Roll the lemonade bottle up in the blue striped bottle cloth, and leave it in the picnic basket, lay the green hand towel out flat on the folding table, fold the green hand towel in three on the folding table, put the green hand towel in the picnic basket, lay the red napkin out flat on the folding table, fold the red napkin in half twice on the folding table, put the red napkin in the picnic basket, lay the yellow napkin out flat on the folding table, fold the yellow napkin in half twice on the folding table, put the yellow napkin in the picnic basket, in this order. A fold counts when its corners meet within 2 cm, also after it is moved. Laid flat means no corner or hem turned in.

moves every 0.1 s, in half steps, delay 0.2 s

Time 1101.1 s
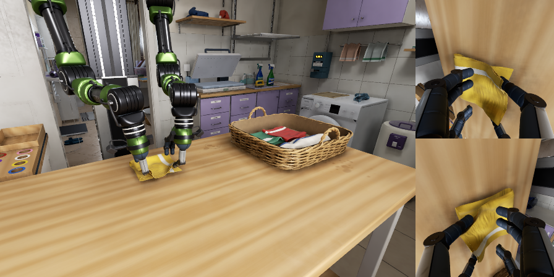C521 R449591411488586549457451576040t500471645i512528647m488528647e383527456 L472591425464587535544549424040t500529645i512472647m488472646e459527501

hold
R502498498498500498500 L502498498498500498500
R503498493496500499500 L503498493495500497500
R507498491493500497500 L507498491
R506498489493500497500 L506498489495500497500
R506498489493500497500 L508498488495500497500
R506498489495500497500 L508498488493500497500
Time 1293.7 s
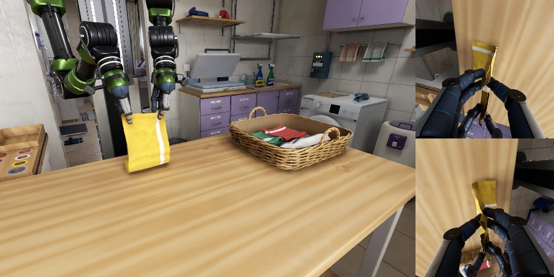C521 R442552413506596527448480583000t500495647i512506647m488506648e372533465 L463552426476597509552520417000t500505647i512492648m488494647e452532512

R511528480493500497500 L513528482493500497500
R509526482491500495500 L512526484491500495500
R508524485489500494500 L510526486489500494500
R508524487489500494500 L508524488488500492500
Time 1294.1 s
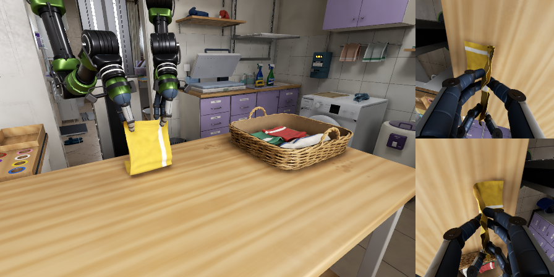C521 R444557409507597525448482584000t500495647i512506647m488506648e373533465 L466557422478597507552518416000t500505647i512492648m488494647e452532512

R506524489488500492500 L506522489488500492500
R505522491489500494500 L507520491489500494500
R503516495491500495500 L505514495491500495500
hold
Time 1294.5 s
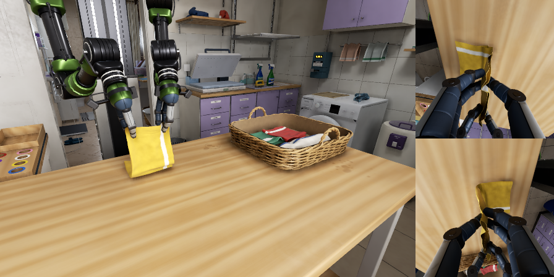C521 R446561406510598520448488584000t500495647i512506647m488506648e371533466 L467561420481598501552511415000t500505647i512492648m488494647e452532514

hold
L500500502
hold
hold
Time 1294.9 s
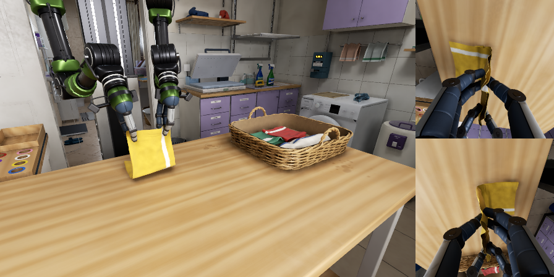C521 R446563405512598516447493585000t500495647i512506647m488506648e370534467 L468563418483598498552507415000t500505647i512492648m488494647e452533516

R496504503493500495500 L499504504493500495500
R497508507486500490500 L497510507487500492500
R495514509482500489500 L494514511482500489500
R494514513480500487500 L492514515480500487500
R492516515478500487500 L491514520479500485500
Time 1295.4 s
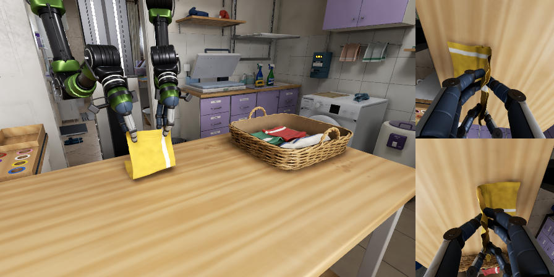C521 R446564405514598514447496585000t500495647i512506647m488506648e368534469 L468564418484599495552504415000t500505647i512492648m488494647e451534518

R491516518478500487500 L489516522479500485500
R489516520477500486500 L488516524480500487500
R486516525480500487500 L486516527478500487500
R482516527480500487500 L483516529478500487500
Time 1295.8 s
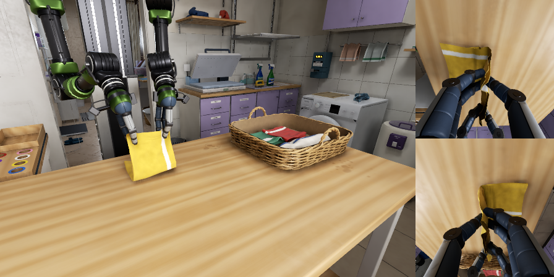C521 R446566407521598502447509585000t500495647i512506647m488506648e362536475 L467566421492598484552491415000t500505647i512492648m488494647e449536527

R481516530480500487500 L481518532480500487500
R483518529480500487500 L481518532480500487500
R483520529480500487500 L483520531482500489500
R485520529482500487500 L485520531482500489500
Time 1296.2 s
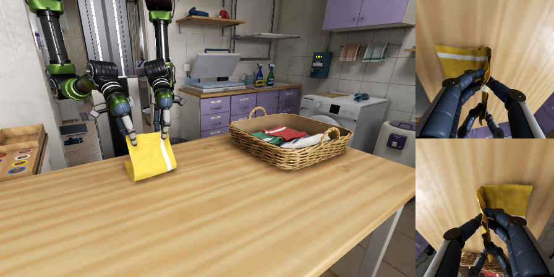C521 R444569410528596491449522583000t500495647i512506647m488506648e353537483 L465569424498596473551477417000t500505647i512492648m488494647e447537538

R484522527482500489500 L485522531482500489500
R484524527482500489500 L485524531482500489500
R484524527482500489500 L485524529482500489500
R484526527484500488500 L485526529482500489500
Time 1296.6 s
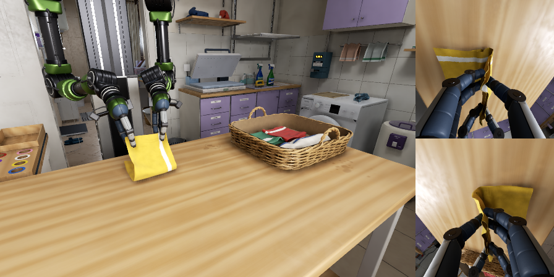C521 R441572414534592482451534580000t500495647i512506647m488506648e344536489 L462572429505593463550466420000t500505647i512492648m488494647e446537549

R486526525484500490500 L484526527484500490500
R486526523487500492500 L486528527485500492500
R487526522487500492500 L488526524487500492500
R487528522487500492500 L488528524487500492500
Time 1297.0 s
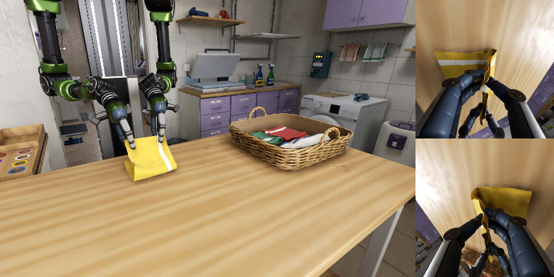C521 R439576418539588473453544576000t500495647i512506647m488506648e337535494 L460576433510589455547456424000t500505647i512492648m488494647e446535558

R489528522487500492500 L488528524488500492500
R489528520488500492500 L489528522488500492500
R489528518489500494500 L489526520489500494500
R490526516489500494500 L491526518489500494500
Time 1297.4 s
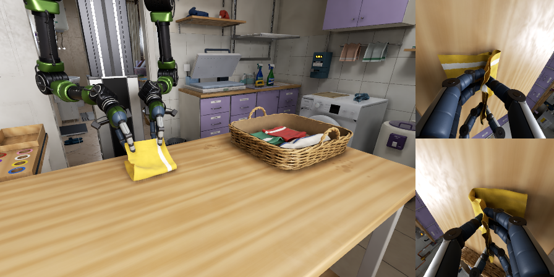C521 R438580421543584467455552573000t500495647i512506647m488506648e332534496 L458581436514585448545448427000t500505647i512492648m488494647e448534563

R490526514491500493500 L492526515491500493500
R492524512491500493500 L492526513491500495500
R493524509493500495500 L494524513491500495500
R493522509491500495500 L494522511491500495500
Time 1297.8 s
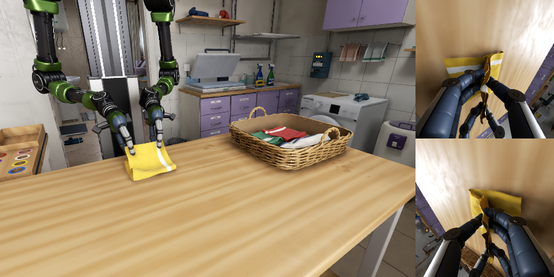C521 R436585424546580462457558569000t500495647i512506647m488506648e328533496 L457585439517581443543442431000t500505647i512492648m488494647e449533567

R495520509493500495500 L493520509493500495500
R497514507 L495514507495500497500
L499508504
hold
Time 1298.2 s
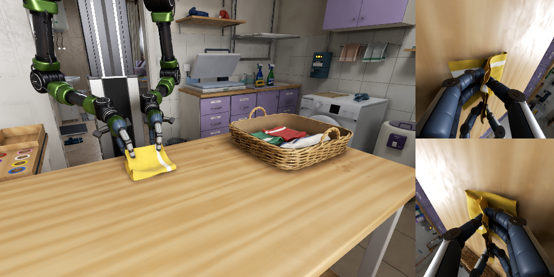C521 R436588425548577459458562567000t500495647i512506647m488506648e327532496 L456588440519578440542438433000t500505647i512492648m488494647e450533568

R498500500498500500500
hold
hold
hold
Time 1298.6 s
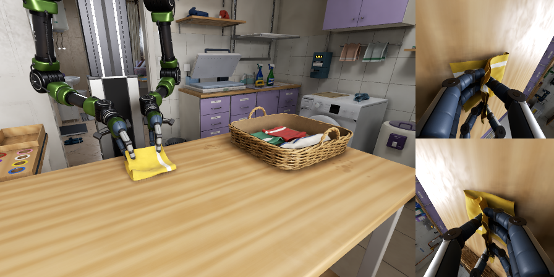C521 R436589425549576458459563566000t500495647i512506647m488506648e326532496 L456590441519577439541437434000t500505647i512492648m488494647e450533568

R498502502498500498500 L499504504498500498500
R497506505495500497500 L497508507495500497500
R495508505495500497500 L495512509493500495500
R495506507493500497500 L493510509493500495500
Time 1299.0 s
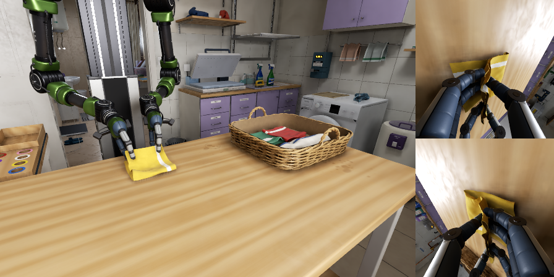C521 R435589425549576457459563566000t500495647i512506647m488506648e326532496 L456590441520577439541437434000t500505647i512492648m488494647e450533568

R495506507493500497500 L495510509493500497500
R497504507493500497500 L495510509493500497500
R497504505495500497500 L495510509
R497504505 L495510507
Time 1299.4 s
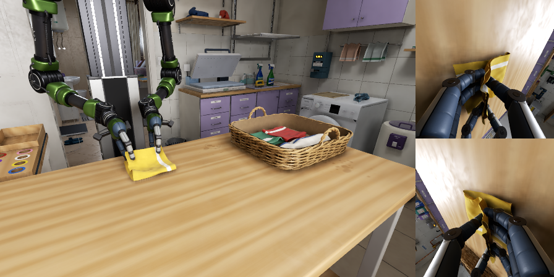C521 R435591426550574455460566564000t500495647i512506647m488506648e325532495 L455591442521574436540434436000t500505647i512492648m488494647e451533568

R498502502498500498500 L497506507498500498500
R498500502
L500502502
hold
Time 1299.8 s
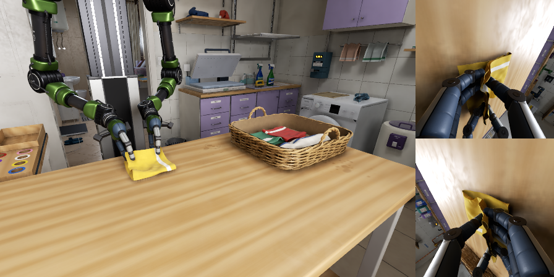C521 R435591427551572454461568562000t500495647i512506647m488506648e325532495 L454593443522573435539432438000t500505647i512492648m488494647e452533568

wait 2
Rt500518491m500485493 Lt500482490i500516493m500513494
Rt500504496i500499498m500498497 L500498502t500496496i500503497m500500498
Rt500477500i500522501m500521500 Lt500523500i500479500m500477501
R500498500t500464500i500537500m500536499 Lt500536500i500468500m500461500
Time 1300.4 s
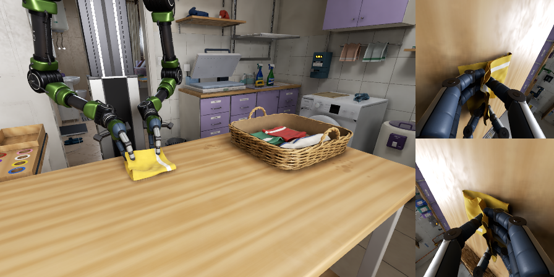C521 R434591427551572453461568562000t500495647i512506647m488506648e325532495 L454593443522572434539432438000t500505647i512492648m488494647e452533568

Rt500460500i500533500 Lt500541499i500463499
Rt500473498i500525498m500526498 Lt500527498m500476498
Rt500487498i500514498 Li500477498m500482498
Rt500495499i500513499m500507499 Li500478499m500483499
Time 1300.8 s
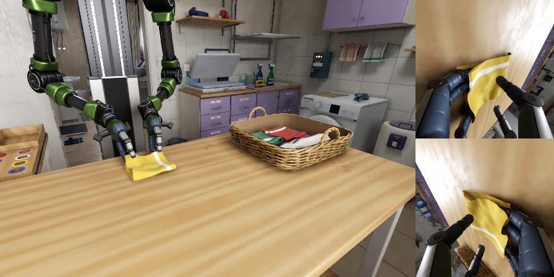C521 R434591427551572453461568562051t500465647i512534648m488534648e325532495 L455593442522572434539431438049t500535647i512471647m488468648e452533568

Ri500513500m500505500 Li500477499m500483499
Ri500513499m500505500 Li500476499m500483499
Ri500514499m500505500 Li500475499m500482499
Ri500515499m500505500 Li500475499m500482499
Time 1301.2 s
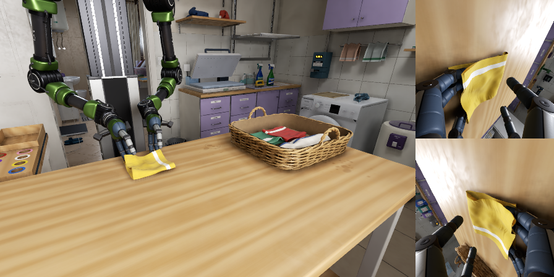C521 R435591427551572453461568562073t500452645i512540646m488544646e325532495 L454591442522572434539431438070t500548645i512463645m488460646e452533568

Ri500516500m500505500 Li500474499m500482500
Ri500516500m500505500 Li500473499m500482500
Ri500517500m500505500 Li500472499m500482500
Ri500517500m500505500 Li500471498m500481499
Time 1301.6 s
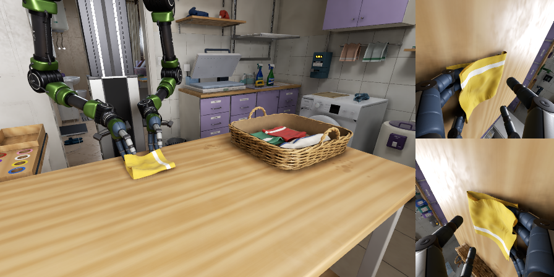C521 R435590427551572453461568562075t500452645i512543646m488546646e325532495 L454591442522572434539432438073t500548645i512460645m488456646e452533569

Ri500518499m500505500 Li500470497
Ri500518499 Li500470497
Ri500519499 Li500469497m500481499
Li500468496
Ri500520499 Li500467496m500481499
Ri500521499 Li500466495
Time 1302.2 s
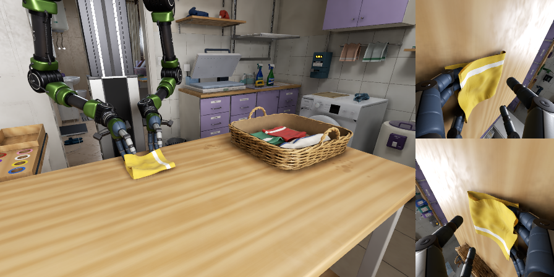C521 R435590427551572453461568562076t500452645i512544646m488547647e325532495 L454590442522572434539432438075t500548645i512458646m488454646e452533569

Lm500481498
R498510500502500500500i500521498 L501520504502500502500i500465494m500481498
R498508500504500501500i500522498 L501518504504500501500
R498506502m500503500 L499516506505500503500i500464494
R497506505507500503500i500523498 L497516509505500503500m500481498
R495504507507500503500m500502500 L496516511507500503500i500465494
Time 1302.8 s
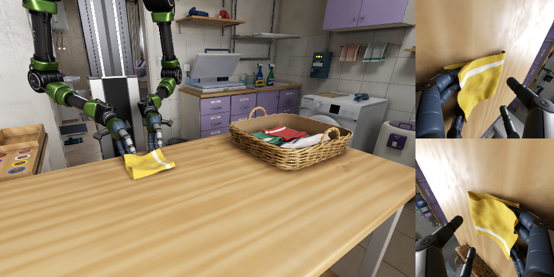C521 R435590427551572453461568562077t500452645i512545647m488548647e325532495 L454590442522573435539432438077t500548645i512456646m488453647e452533569

R493504509507500503500i500523497m500501500 L496516513507500503500
R491504510507500503500m500498500 L494516515507500503500m500485498
R492504512507500503500m500497500 L495516517505500503500m500487498
R490504514505500503500i500519497 L493514517505500503500
